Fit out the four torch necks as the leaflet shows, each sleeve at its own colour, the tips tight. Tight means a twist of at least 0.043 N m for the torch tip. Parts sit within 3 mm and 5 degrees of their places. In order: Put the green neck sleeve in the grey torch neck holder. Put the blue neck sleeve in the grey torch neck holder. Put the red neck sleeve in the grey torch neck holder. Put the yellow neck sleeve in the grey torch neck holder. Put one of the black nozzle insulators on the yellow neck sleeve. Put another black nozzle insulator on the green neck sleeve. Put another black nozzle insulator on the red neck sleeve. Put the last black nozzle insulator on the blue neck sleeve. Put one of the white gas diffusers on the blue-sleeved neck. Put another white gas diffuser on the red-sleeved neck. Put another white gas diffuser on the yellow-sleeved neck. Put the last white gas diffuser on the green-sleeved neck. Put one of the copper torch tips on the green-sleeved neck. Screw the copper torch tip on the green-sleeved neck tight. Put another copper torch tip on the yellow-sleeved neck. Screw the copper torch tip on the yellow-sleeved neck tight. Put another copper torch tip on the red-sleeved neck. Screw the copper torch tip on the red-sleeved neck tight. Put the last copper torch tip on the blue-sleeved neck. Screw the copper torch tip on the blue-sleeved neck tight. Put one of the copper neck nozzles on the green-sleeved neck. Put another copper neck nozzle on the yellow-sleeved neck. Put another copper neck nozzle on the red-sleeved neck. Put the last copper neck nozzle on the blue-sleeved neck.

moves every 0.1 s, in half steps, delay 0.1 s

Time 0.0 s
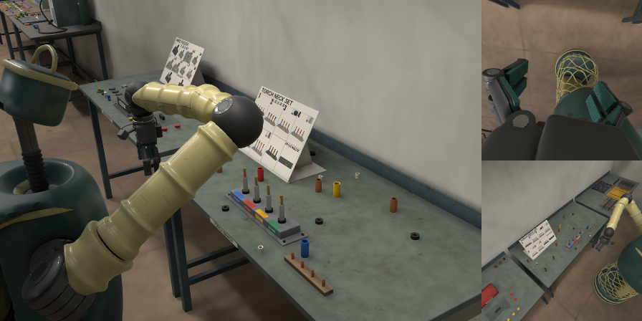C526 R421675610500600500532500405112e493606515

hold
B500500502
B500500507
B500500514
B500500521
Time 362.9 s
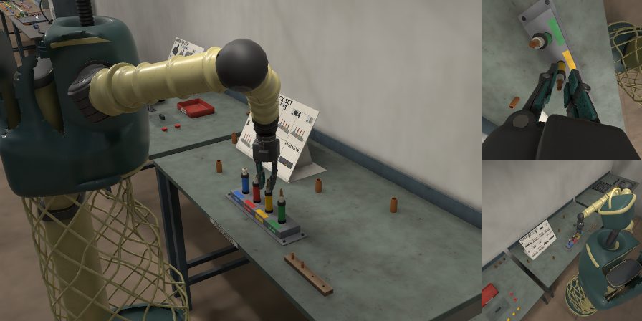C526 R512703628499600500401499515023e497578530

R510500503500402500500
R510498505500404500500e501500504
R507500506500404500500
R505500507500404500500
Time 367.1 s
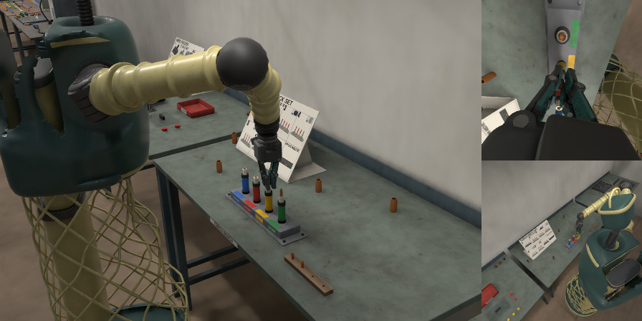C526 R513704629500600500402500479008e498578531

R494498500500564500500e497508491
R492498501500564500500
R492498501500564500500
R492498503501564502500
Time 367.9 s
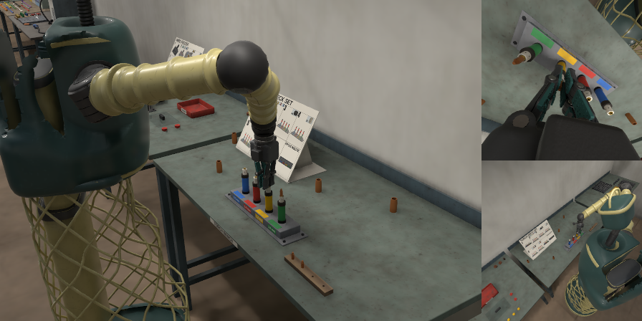C526 R510704630500600500429500571008e497579530

R496498506500564500500
R496498506500564500500
R496498506500564500500
R498498505500564500500
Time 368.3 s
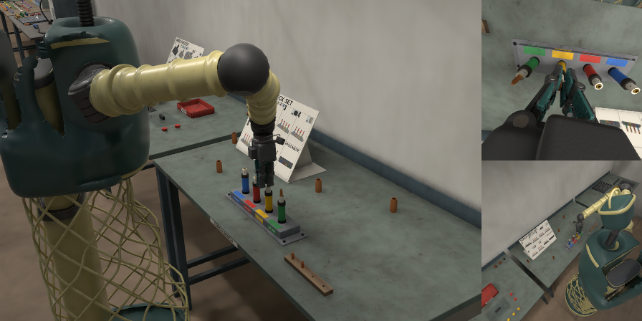C526 R510704631500600500472500596008e498581530

R498498505500564500500
R498498507500564500500
R500498506500564500500e504510499
R500498506500564500500
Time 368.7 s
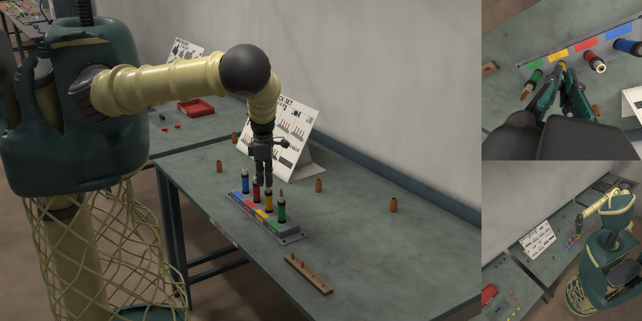C526 R510704632500600500521500598008e499581531

R502498506500564500500
R502498506500564500500
R502498506500564500500
R503498503500562500500
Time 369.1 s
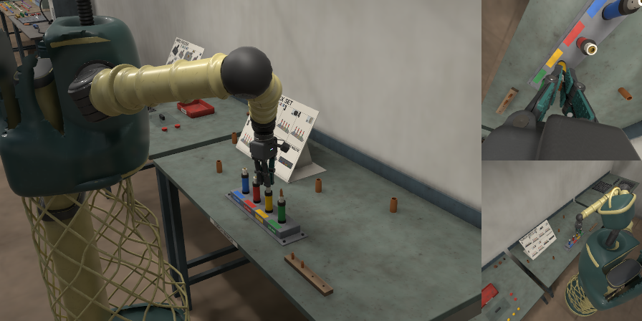C526 R510704633500600500565500576008e500583531

R503498503500554500500
R503498501500546500500e499508498
R501498502500536500500
R501498502500524500500
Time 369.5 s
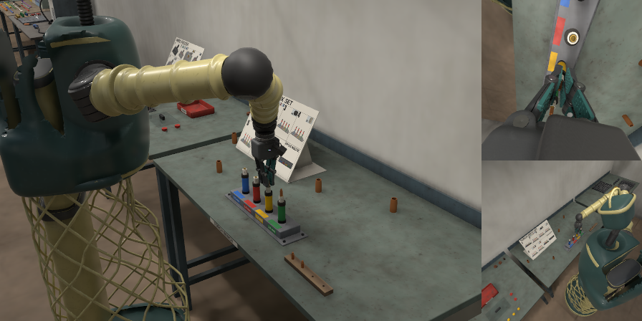C526 R511704634500600500590500543008e500584531

R500498500498512501500
hold
hold
R498498501500500500514
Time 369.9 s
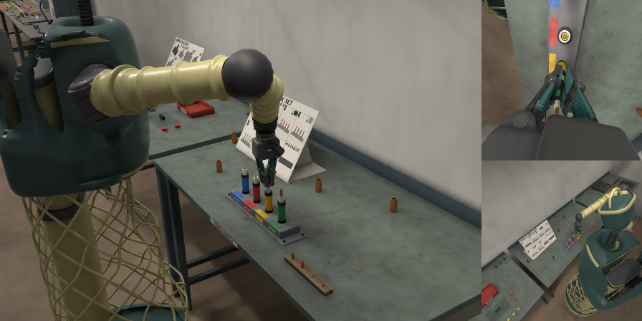C526 R512704634499600500595501532008e500584532

hold
hold
hold
R500500500500498500500
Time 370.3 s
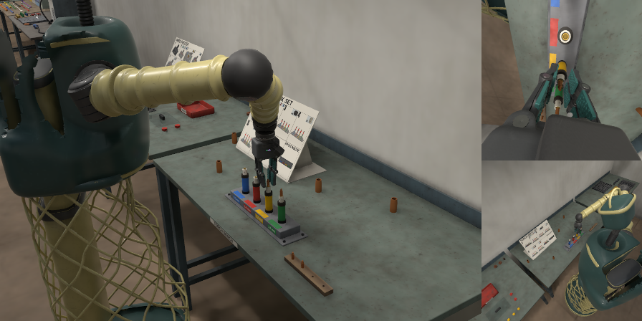C526 R511703634499600500595501532023e500584531

R498500501500482500500
R496500500500464500500
R495500498500444500500
R494498496500426500500
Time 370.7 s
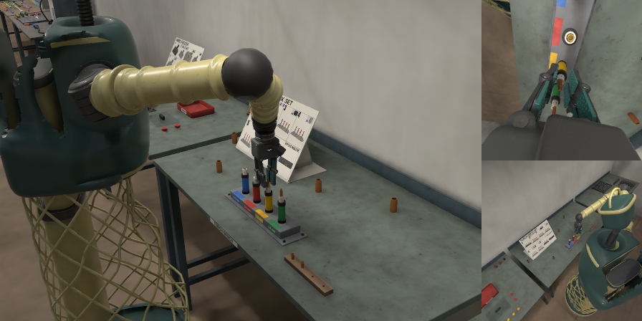C526 R511704634499600500589501545023e500584532

R493498494500414500500e496498495
R493500494500408500500
R495500491500404500500
R497500492500402500500
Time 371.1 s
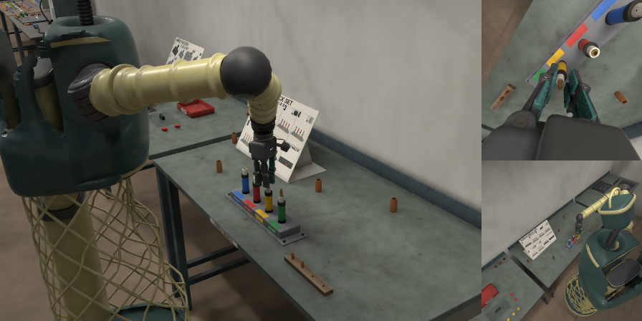C526 R510703633500600500546500589023e499583531

R499500492500402500500e493496494
R501498491500404500500
R503498490501404502500
R504500494501402502500
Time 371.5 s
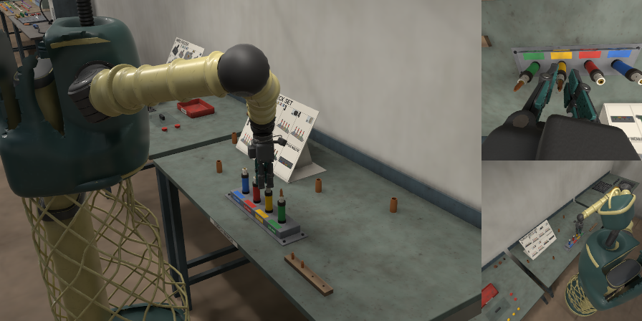C526 R510704630500600500473500596023e498581530

R507500495500402500500e497496499
R507498495500404500500
R507500495500404500500
R508500497500404500500
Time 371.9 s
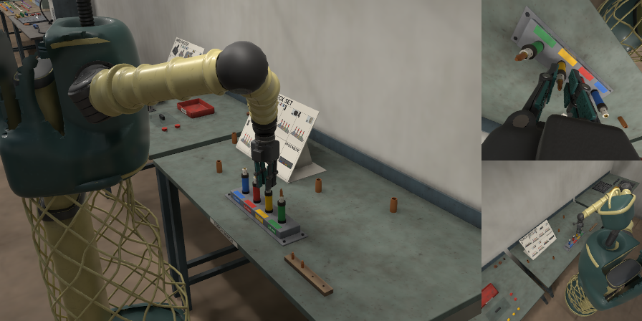C526 R511703629500600500414500552023e497579530

R509500501500402500500e501498504
R510500503500402500500
R510500503500404500500
R508498504500404500500
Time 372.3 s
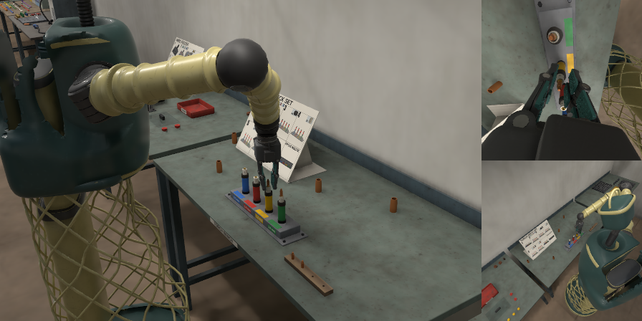C526 R513704629500600500402500479023e497578531

R507498506500404500500e505498507
R507500508500402500500
R505500509500402500500
R503500509500400500500
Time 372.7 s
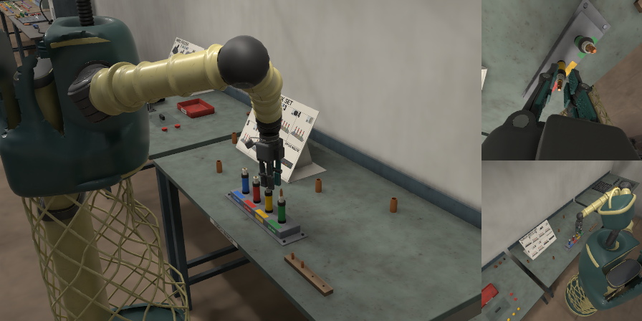C526 R515703630500600500442500418023e498577533

R500498511500398500500e505500509
R498498511500398500500
R497500510500402500503
R497500510500410500500
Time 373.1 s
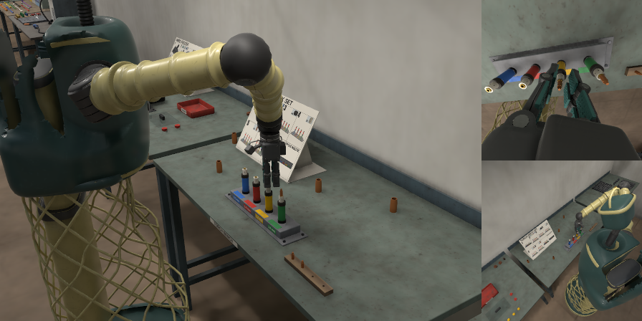C526 R515703632500600500516500401023e500576535

R496500508500424500493e502500506
R498500505500446500500
R497500503500466500492
R498498501500480500500
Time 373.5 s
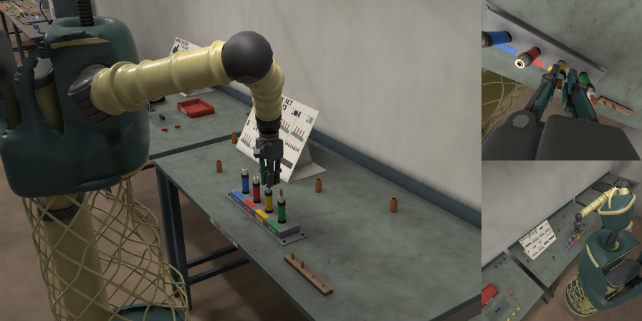C526 R515704633500600500567500426017e500576537

R498500501500488500486
hold
hold
hold
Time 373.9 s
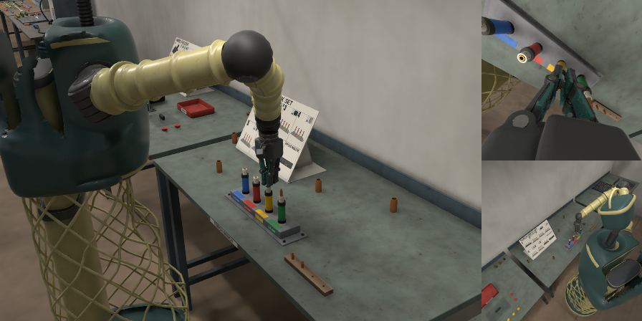C526 R514704633500600500575500434008e500575537

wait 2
R500500500500510500500
R502500499500520500500
R502500499500530500500
R503500497500542500500
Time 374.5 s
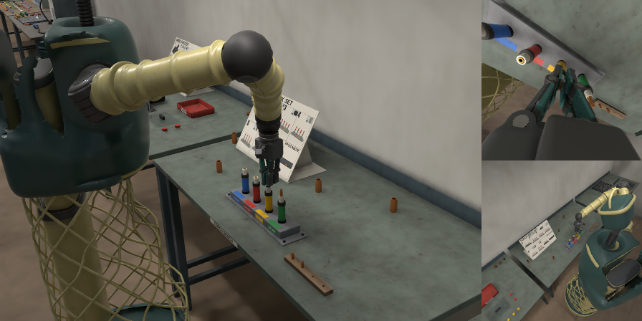C526 R514704633500600500570500428008e500575537

R503500497500552500500
R502500495498560501500e497506492
R502500493498564501500
R502500493500564500500
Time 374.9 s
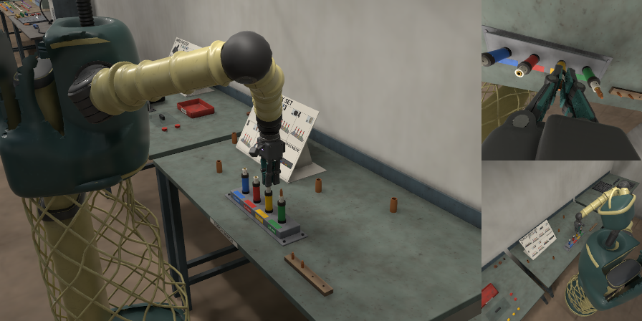C526 R515704632499600500537500407008e500576536

R500500494499564498500
R500500494499564498500
R500500494500564500500
R498500494498564501500e498506490
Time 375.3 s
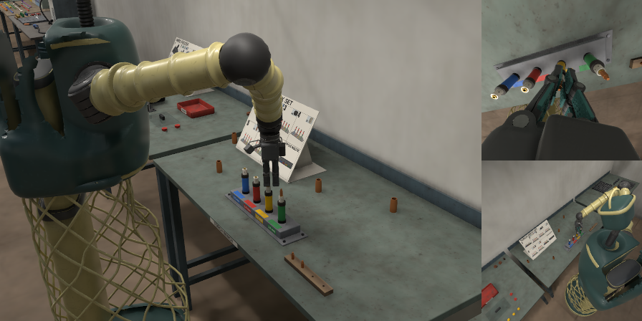C526 R515704631500600500488500401008e499576534

R497500492498564501500
R497500492500564500500
R495498493500564500500
R496498495498562501500
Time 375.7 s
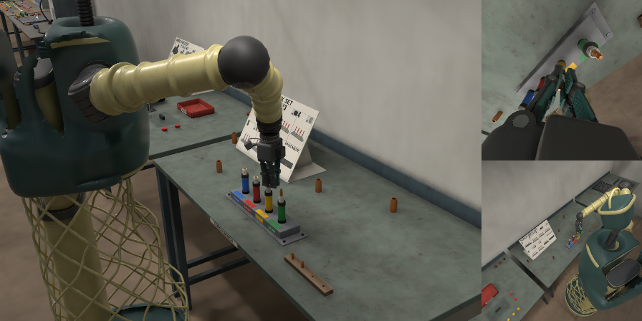C526 R515704630500600500442500419008e498577532

R494498496498562501500
R494500496500564500500
R494500496500564500500e497506492
R492500496498564501500
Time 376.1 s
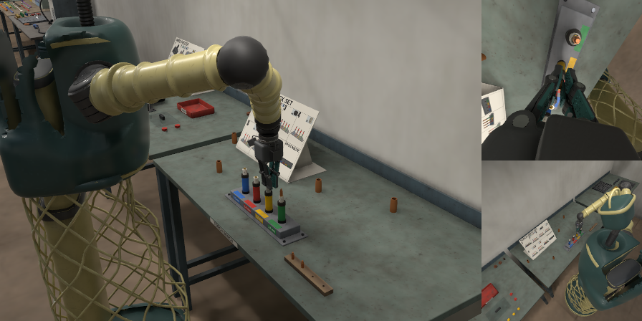C526 R513704629500600500410500456008e498577531

R493500498498564501500
R493500498498564501500
R493500498500564500500e498508494
R492500501500564500500
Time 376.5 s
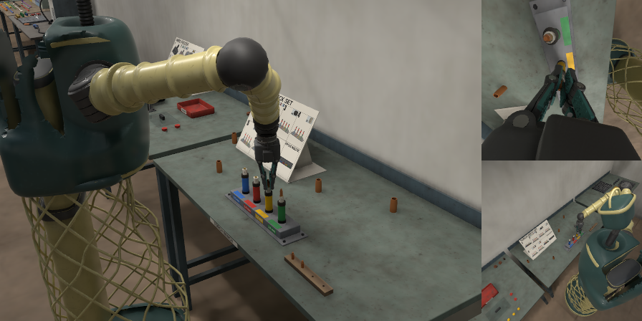C526 R512704629500600500400500504008e497578531

R492500501498564501500
R492500503498564501500
R492500503500564500500e499508496
R492500503500564500500
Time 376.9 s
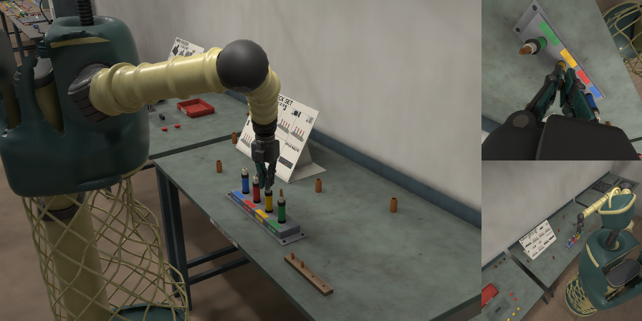C526 R511704629500600500414500551008e498579530

R494500502500564500500
R495500504498564501500
R495500504498564501500
R496500506500564500500e501510497
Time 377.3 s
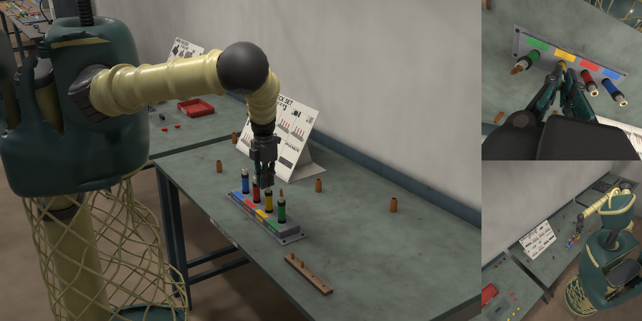C526 R510704630500600500449500586008e498580530

R498500505500564500500
R498500505500564500500
R498500505500564500500
R498500507500560500500
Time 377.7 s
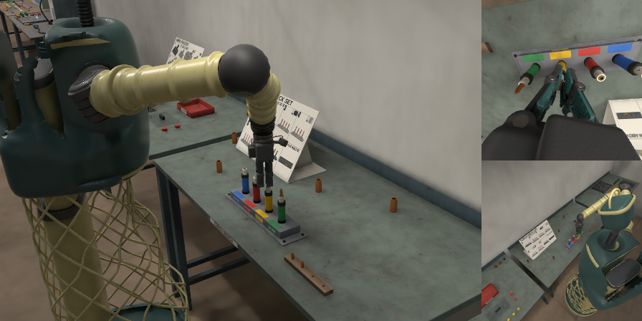C526 R510704631500600500496500600008e498581531

R500500504500546500500
R499500503500530500500
R499498503500522500500
R499498503500520500500
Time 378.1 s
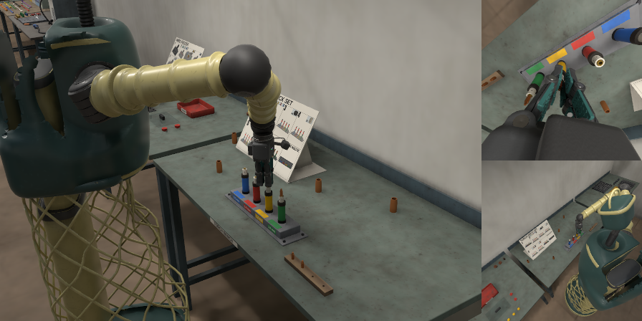C526 R510704632500600500531500595009e499582531

R499498503500522500500e501508497
R499498503500522500500
R501500502500520500500
R501500502500520500500
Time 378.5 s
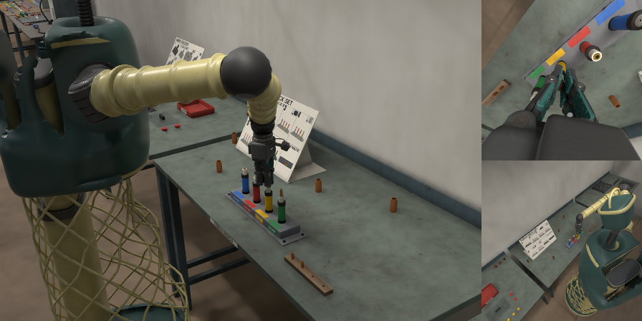C526 R510704633500600500546500589009e499583531

R501500502500522500500
R501500502500522500500
R501500502500522500500
R501500502500524500500
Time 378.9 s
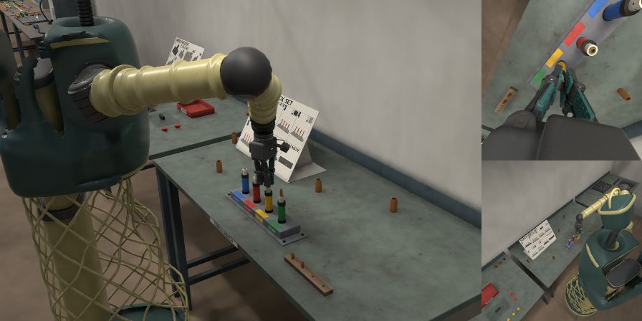C526 R510704633500600500560500580009e499583531

R501500504500540500500
R503500503498554501500
R503500503498554501500
R503500501500546500500
